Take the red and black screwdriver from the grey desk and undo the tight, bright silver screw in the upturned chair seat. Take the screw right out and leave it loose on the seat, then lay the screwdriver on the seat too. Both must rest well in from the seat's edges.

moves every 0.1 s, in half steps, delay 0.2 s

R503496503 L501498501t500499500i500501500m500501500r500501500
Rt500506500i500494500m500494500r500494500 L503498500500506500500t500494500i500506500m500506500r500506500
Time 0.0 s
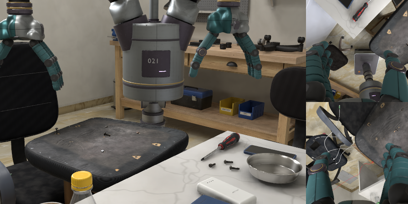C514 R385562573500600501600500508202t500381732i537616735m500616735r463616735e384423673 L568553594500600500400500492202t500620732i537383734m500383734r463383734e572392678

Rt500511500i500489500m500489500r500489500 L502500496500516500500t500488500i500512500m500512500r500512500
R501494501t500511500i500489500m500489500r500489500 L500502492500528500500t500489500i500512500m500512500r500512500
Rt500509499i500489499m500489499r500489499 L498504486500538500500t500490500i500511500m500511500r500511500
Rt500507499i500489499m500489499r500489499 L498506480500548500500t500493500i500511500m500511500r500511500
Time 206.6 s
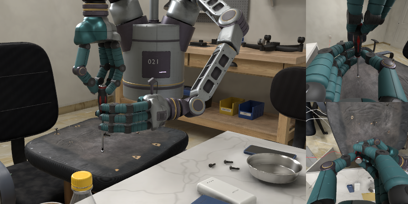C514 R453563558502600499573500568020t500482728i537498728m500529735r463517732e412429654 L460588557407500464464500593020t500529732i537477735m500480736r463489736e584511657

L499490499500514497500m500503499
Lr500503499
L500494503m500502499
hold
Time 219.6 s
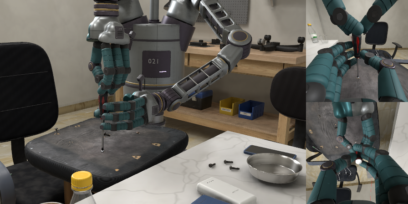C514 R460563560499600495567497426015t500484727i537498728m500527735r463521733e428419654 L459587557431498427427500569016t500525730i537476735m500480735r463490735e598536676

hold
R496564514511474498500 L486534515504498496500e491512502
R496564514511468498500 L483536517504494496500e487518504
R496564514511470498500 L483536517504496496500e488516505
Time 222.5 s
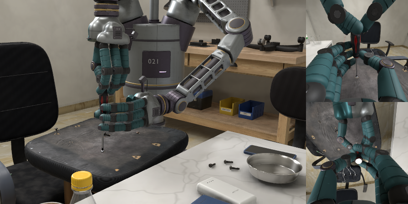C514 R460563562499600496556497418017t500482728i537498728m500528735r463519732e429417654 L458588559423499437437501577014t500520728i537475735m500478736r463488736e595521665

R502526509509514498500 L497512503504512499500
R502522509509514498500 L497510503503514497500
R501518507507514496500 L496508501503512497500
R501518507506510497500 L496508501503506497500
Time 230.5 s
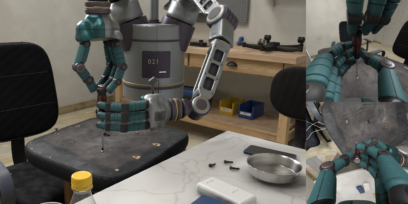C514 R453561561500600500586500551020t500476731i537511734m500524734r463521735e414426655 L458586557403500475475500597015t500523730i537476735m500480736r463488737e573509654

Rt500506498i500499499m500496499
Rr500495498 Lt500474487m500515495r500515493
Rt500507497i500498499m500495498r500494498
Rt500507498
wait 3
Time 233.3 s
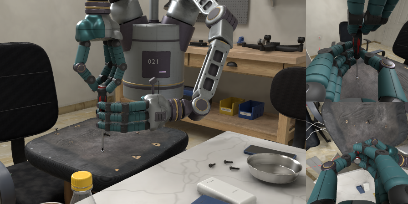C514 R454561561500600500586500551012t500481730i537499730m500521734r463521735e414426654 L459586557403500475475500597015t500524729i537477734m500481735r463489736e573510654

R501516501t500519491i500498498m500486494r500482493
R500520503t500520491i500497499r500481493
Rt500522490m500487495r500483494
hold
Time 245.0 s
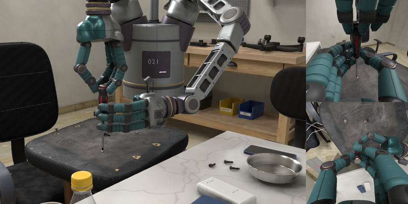C514 R455562561501600499588499548018t500478731i537498729m500523735r463518735e414426655 L458588557410500457457500590019t500525729i537475734m500478735r463488736e586509657

L509490498500522500500t500511503i500496501m500494500r500483499
L507488496500520500500t500506502i500500501r500487500
L503492500500512500500t500501501i500502500m500500499r500494500
L500496503500504500500t500497500i500502500
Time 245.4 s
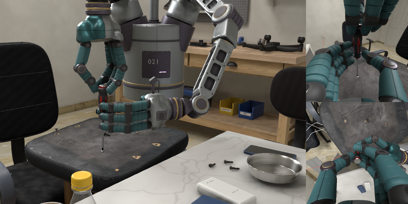C514 R455562561501600499588499548018t500478731i537498729m500523735r463518735e414426655 L460586557404501473473500596036t500535732i537470735m500471735r463473734e576508654

R501508504 Lt500496500m500501500
R501508504
Rt500524489m500482493
hold
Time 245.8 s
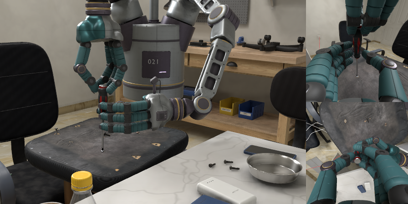C514 R455562561501600499588499548018t500478731i537498729m500523735r463518735e414426655 L460586557403501475475500597032t500532732i537472735m500472735r463471735e575508654

L500494500
L501494499
hold
hold
hold
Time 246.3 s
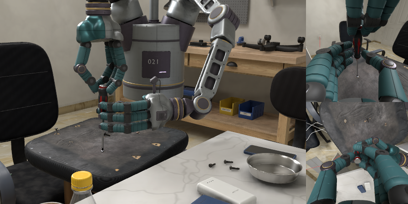C514 R455562561501600499588499548018t500478731i537498729m500523734r463518735e414426654 L460586557403501475475500597031t500531732i537472735m500472735r463471735e575508654

Lt500496500i500505500m500506500r500505500
hold
Lt500496500i500505500m500506500r500505500
Lt500501500i500505500m500506500r500505500
Lt500501500i500501500m500506500r500505500
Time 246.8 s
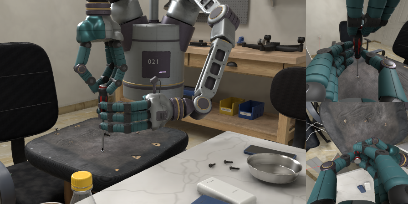C514 R455562561501600499588499548018t500478731i537498729m500523734r463518735e414426654 L460586557403501475475500597023t500528732i537475735m500477735r463475735e575508654

Lm500506500r500505500
Lm500501499r500505500
Rt500523490m500481493r500481493 Lm500500499r500505500
Lr500505500
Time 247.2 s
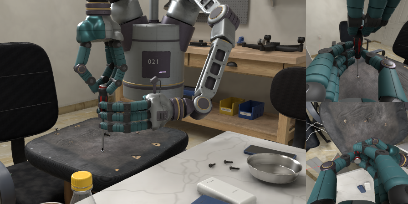C514 R455562561501600499588499548018t500478731i537498729m500524734r463518735e414426655 L460586557403501475475500597020t500530732i537476735m500481735r463481735e575508654

Lr500505500
Lr500505500
Lr500505500
Lt500495499i500504499m500504499r500502499
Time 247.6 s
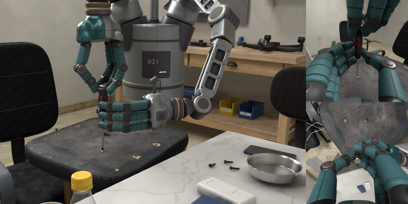C514 R455562561501600499588499548018t500478731i537498729m500523734r463518735e414426655 L460586557403501475475500597021t500529732i537476735m500480735r463487735e575508654

Lt500485495i500509497m500509497r500506497
Lt500475490i500514495m500514495r500511494
Lt500474488i500515494m500515494r500513493
Lt500474489i500516494m500515494r500514494
Lm500515494
L503496503i500515495
hold
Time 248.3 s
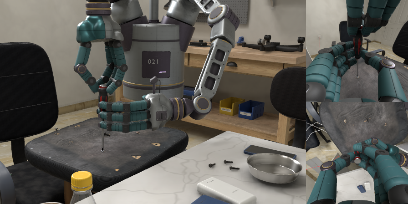C514 R455562561501600499588499548018t500478731i537498729m500523734r463518735e414426655 L460586557403501475475500597018t500527731i537478734m500481734r463489734e575508654

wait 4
Lt500487495i500508497m500508497r500507497
Lt500500499i500501500m500501500r500501500
Lt500501500i500499500m500499500r500499500
Lt500501500i500498500m500498500r500498500
Lt500501500i500498500m500498500r500498500
Lt500502500i500498500m500498500r500498500
hold
hold
L503496503t500499500m500496500r500496500
L504496504r500490500
Lt500498500r500490500
L503496503
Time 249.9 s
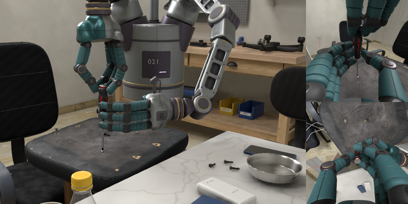C514 R455562561501600499588499548018t500478731i537498729m500523734r463518735e414426655 L460586557403501475475500597025t500530731i537474735m500476735r463484734e576508654

Rt500522491m500480493r500480492
hold
Li500500499
hold
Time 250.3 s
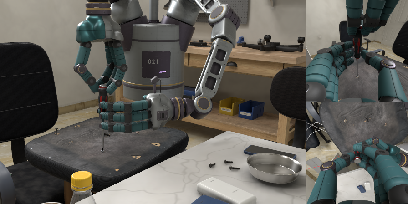C514 R455562561501600499588499548018t500478731i537498729m500523734r463518735e414426655 L460586557403501475475500597026t500528731i537474734m500474735r463475734e576508654

hold
Li500501500
Lt500499501i500502500m500504500r500502500
Lt500497501i500504500m500506500r500505500
Lt500496500i500499500
Lt500500499i500499500m500506500r500505500
Lt500501500m500501499r500505500
Lr500505500
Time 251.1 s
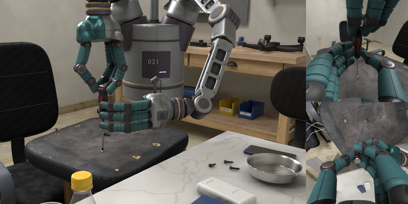C514 R455562561501600499588499548018t500477731i537498729m500523734r463518735e414426655 L460586557403501475475500597020t500527732i537473735m500478735r463480734e576508654

Lr500505500
Lr500505500
Lr500505500
Lr500505500
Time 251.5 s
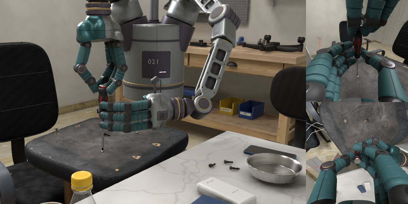C514 R455562561501600499588499548018t500478731i537498729m500523734r463518735e414426655 L460586557403501475475500597022t500528732i537473735m500478735r463485735e576508654

Lt500494498i500503499m500503499r500502499
Lt500484494i500508497m500508497r500507496
Lt500474489i500513495m500513495r500512494
Lt500474488i500514495m500515494r500514493
Lt500475489r500514494
hold
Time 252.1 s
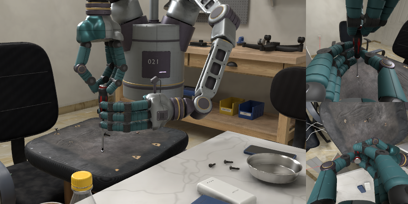C514 R455562561501600499588499548018t500478731i537498729m500523735r463518735e414426655 L460586557403501475475500597017t500525731i537476734m500479734r463488734e576508654

Li500513496
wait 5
R498504504t500511496m500490496r500490496 L504500502
R498502504t500499500m500499500r500499500 L503504503
R498500504i500501500m500501500r500501500
R498498504t500499500i500502500m500501500r500501500 L504506502
R497496503t500498500i500503501m500502500r500502500 L501506501
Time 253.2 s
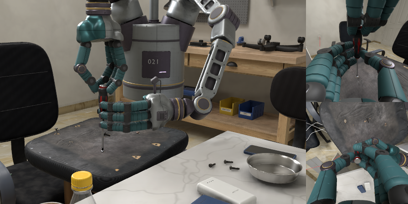C514 R455562561501600499588499548020t500476731i537498729m500524735r463519735e414426655 L460586557403500475475500597017t500525731i537476734m500480734r463488734e575509654

R494494503t500497500i500504501m500502500r500503500 L499508501
Rt500491500i500517503m500508499r500510499
R497496503t500491500i500523504m500506500r500511499 L501508501
Rt500495500i500522504m500503500r500510499
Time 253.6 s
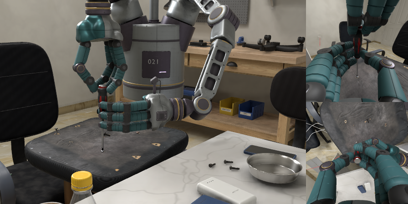C514 R454561561501600500588500548025t500474732i537502729m500527735r463522735e414426655 L460586557403500475475500597017t500525731i537476734m500480734r463488734e575509654

Rt500500501i500514503m500498500r500503500
Rt500502500i500507502m500497500r500498500
Ri500504501
R503496500
